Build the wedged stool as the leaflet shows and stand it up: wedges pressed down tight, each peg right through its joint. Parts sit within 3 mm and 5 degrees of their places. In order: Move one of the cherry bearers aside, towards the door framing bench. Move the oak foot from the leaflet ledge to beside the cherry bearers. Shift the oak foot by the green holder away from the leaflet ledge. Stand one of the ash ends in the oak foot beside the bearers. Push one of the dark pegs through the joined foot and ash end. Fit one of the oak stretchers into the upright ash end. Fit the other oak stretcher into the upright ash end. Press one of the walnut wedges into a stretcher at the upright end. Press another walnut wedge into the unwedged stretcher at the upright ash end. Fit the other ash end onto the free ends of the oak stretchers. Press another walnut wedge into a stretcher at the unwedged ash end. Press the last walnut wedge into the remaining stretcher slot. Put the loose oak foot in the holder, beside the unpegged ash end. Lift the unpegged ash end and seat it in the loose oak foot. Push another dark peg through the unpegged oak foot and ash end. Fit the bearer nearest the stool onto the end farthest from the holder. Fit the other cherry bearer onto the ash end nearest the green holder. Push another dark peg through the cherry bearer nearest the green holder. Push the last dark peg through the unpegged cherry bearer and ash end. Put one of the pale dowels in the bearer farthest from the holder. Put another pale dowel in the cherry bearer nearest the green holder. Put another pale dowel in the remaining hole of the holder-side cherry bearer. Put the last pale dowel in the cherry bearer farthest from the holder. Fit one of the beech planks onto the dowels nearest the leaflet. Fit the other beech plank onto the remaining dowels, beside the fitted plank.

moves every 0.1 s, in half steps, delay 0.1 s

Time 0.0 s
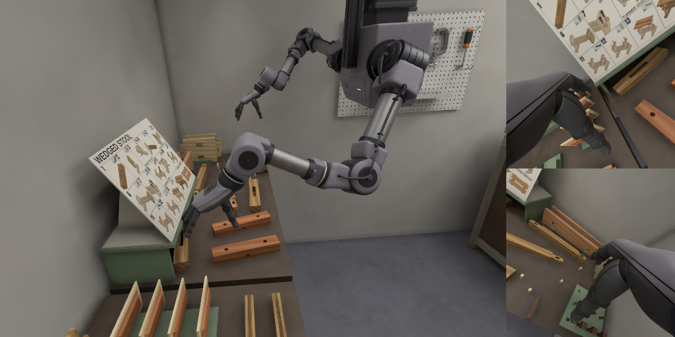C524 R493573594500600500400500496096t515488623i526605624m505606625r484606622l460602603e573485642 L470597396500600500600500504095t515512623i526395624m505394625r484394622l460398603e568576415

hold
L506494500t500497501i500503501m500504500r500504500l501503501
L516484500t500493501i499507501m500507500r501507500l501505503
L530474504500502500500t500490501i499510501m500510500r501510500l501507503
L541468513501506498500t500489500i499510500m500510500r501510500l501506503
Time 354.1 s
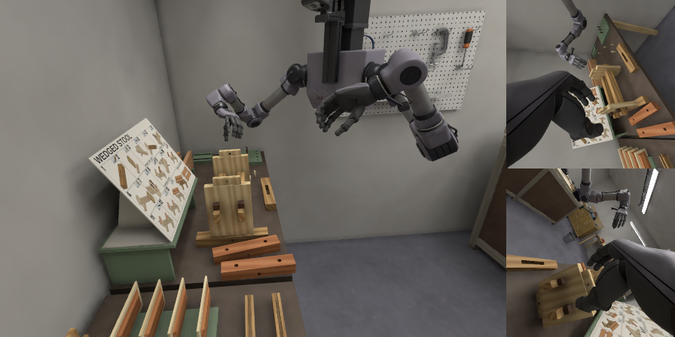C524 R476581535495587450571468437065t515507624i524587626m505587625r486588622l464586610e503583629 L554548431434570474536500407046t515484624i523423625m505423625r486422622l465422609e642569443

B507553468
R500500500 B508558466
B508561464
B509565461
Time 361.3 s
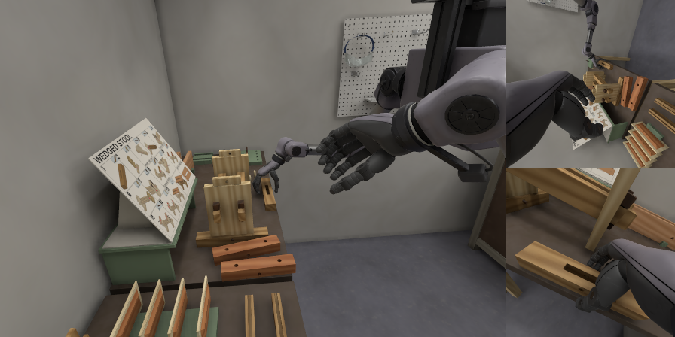C524 R510643521502597474400500494065t515506624i524587626m505587625r486588622l464586610e615602542 L535548356430570512483500401046t515484624i523423625m505423625r486422622l465422609e618569324

hold
hold
Rt500503500i500497500m500497500r500497500l500499500
Rt500505500i500496500m500495500r500495500l501497500
Rt500505500i500496500m500495500l500498499
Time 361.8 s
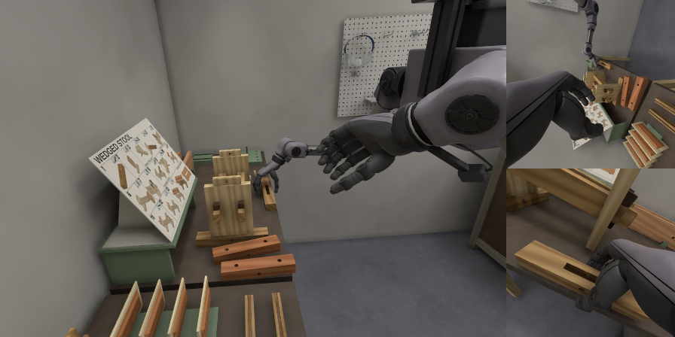C524 R510643521502597474400500494060t515509624i524584626m505584625r486585622l465583611e615602542 L535548356430570512483500401046t515484624i523423625m505423625r486422622l465422609e619569324

Rt500505500i500495500m500495500r500495500
Rt500504500i500495500m500495500r500495500
Rt500504500i500495500m500495500r500495500l500498499
Rt500504500i500495500m500495500r500495500l501495500
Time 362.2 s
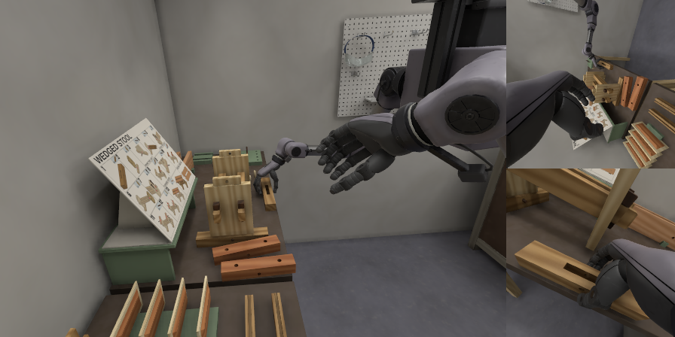C524 R510643521502597474400500494049t515514624i523578626m505578625r486579622l465582609e615602542 L535548356430570512483500401046t515484624i523423625m505423625r486422622l465422609e619569324

Rt500504500i500495500m500495500r500495500l501494500
Rt500504500i500495500m500495500r500495500l501494500
Rt500504500i499495500m500495500r500495500l501495500
Rt500499500i500499500m500499500r501494500l501495500
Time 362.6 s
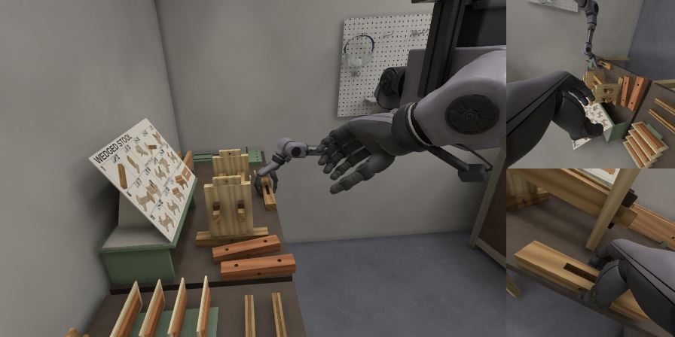C524 R510643521502597474400500494041t515517625i523573626m505573626r487573622l466575609e615602542 L535548356430570512483500401046t515484624i523423625m505423625r486422622l465422609e619569324

Rt501512498i500494499m500497499r500498499l501494500
Rt502526494i499489497m500495498r500497499
Rt503535490i499484496m500492497r500496499l500498500
Rt503533490r500496499
Rt503534490i499484496m500490498l500498500
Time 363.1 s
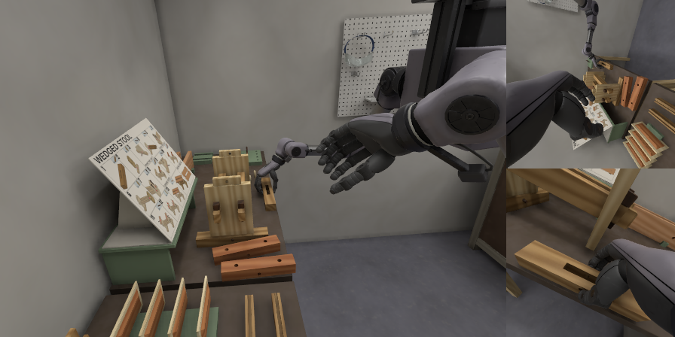C524 R510643521502597474400500494038t515519624i523571625m505572625r487572622l467572609e615602542 L535548356430570512483500401046t515484624i523423625m505423625r486422622l465422609e619569324

R500500500500502500500l500498500
Rm500490497
hold
R500496500
R500490500
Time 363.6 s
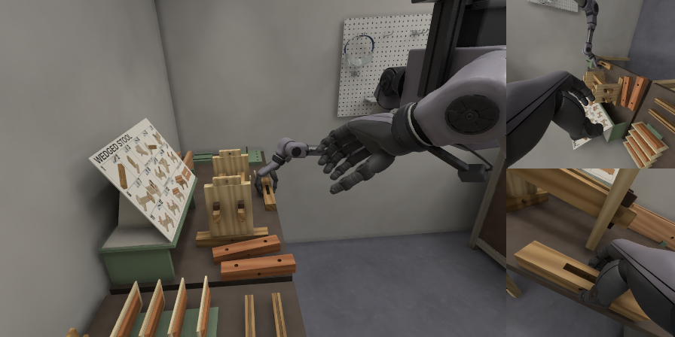C524 R510642521501597474400500495037t515519624i523570625m505572626r487572622l467572609e615602542 L535548356430570512483500401046t515484624i523423625m505423625r486422622l465422609e618569324

R500474500
R500456500t502530491i499487497m500491497l500498500
R500448503500496500500t502532490l500498500
R505444507503492497500t502534490i499486497m500490497
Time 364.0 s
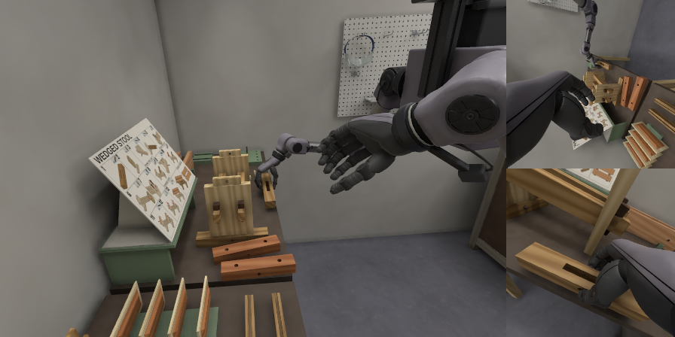C524 R511635521502597474400500494037t516519624i523570625m505572626r487572622l467572609e615599546 L535548356430570512483500401046t515484624i523423625m505423625r486422622l465422609e618569324

R510448513505486491500i499486496
R515456520506478487500
R521460525507472485500
R524462528507470485500
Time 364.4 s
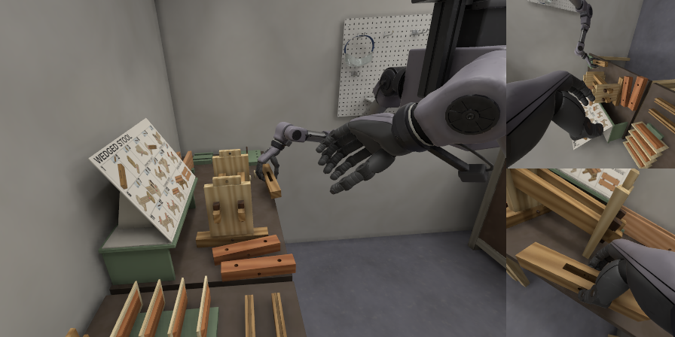C524 R515625525513597480403509479037t516519624i523570625m505572626r487572622l467572609e611591556 L535548356430570512483500401046t515484624i523423625m505423625r486422622l465422609e619569324

R522470536510468485500
R513484553512468486500
R506498570512470486500
R503508586512470486500
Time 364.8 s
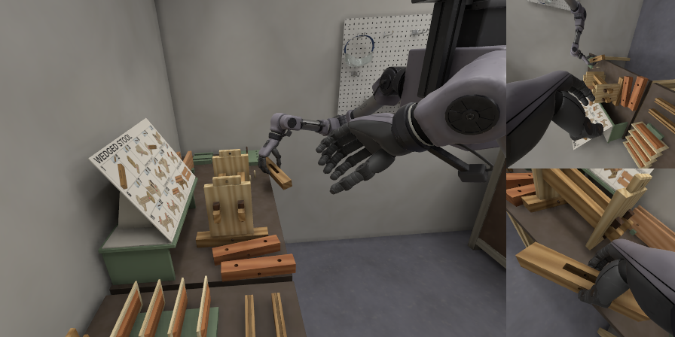C524 R519621537527596493412521458037t516519624i523570625m505572626r487572622l467572609e606581564 L535548356430570512483500401046t515484624i523423625m505423625r486422622l465422609e619569324

R503510593510470488500
R505506593507468488500
R510502591502468488500
R515498591496466492500
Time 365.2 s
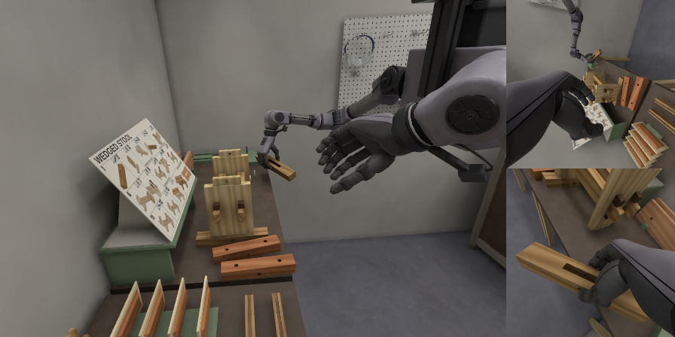C524 R521623558536593505427531439037t516519624i523570625m505572626r487572622l467572609e600575567 L535548356430570512483500401046t515484624i523423625m505423625r486422622l465422609e619569324

R519494584494466495500
R522490576491468498500t501533489
R522486568487470500500
R522484560486472501500
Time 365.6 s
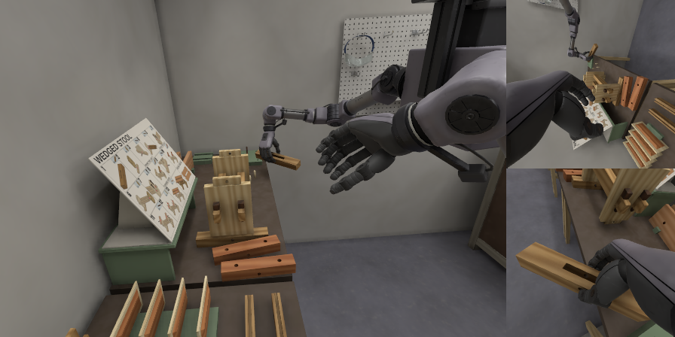C524 R525621575536593507445527421037t515519624i523570625m505572626r487572622l467572609e596569569 L535548356430570512483500401046t515484624i523423625m505423625r486422622l465422609e619569324

R518486544486478504500
R512492526492486504500
R507496516496492502500
R502496507497496500500
